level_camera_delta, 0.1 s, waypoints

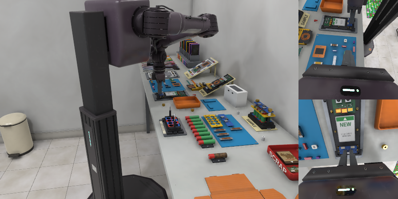R 44 505 1308, 0 100 0, 11 0 -99, 8. L 32 458 1506, 7 73 -68, -99 0 -10, 0. Base. Camera 1391, -1 39 92, 100 3 0

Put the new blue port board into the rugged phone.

R500502500500501500492 L500500500498499500500 B500500500
